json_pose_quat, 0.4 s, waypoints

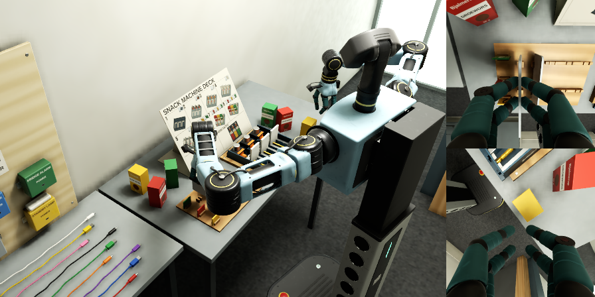R 362 -269 965, 0 0 -100, 92 -39 0, 16, tips 18 -16 131, 19 16 131, -19 16 131, -19 -16 131. L 387 357 918, 0 0 -100, 20 -98 0, 0, tips 19 6 130, 19 -8 131, -19 -8 130, -19 6 130. Base. Camera -464 1039 1948, 58 -52 -63, -67 -75 1
{"right": {"position": [0.362, -0.269, 0.965], "rotation": [0.000, -0.834, -0.552, 0.000], "gripper": 0.016, "thumb": [0.018, -0.016, 0.131], "index": [0.019, 0.016, 0.131], "middle": [-0.019, 0.016, 0.131], "ring": [-0.019, -0.016, 0.131]}, "left": {"position": [0.387, 0.357, 0.918], "rotation": [0.000, 0.995, 0.101, 0.002], "gripper": 0.000, "thumb": [0.019, 0.006, 0.130], "index": [0.019, -0.008, 0.131], "middle": [-0.019, -0.008, 0.130], "ring": [-0.019, 0.006, 0.130]}, "base": [0.000, 0.000, 0.000]}

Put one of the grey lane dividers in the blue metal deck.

{"right": {"rotation": [0.001, -0.834, -0.552, 0.000], "thumb": [0.018, -0.017, 0.131], "ring": [-0.019, -0.017, 0.131]}, "left": {"position": [0.397, 0.300, 0.986], "rotation": [0.000, 0.995, 0.101, 0.000], "gripper": 0.001, "thumb": [0.019, -0.014, 0.118], "index": [0.019, 0.023, 0.111], "middle": [-0.019, 0.021, 0.112], "ring": [-0.019, -0.022, 0.111]}}
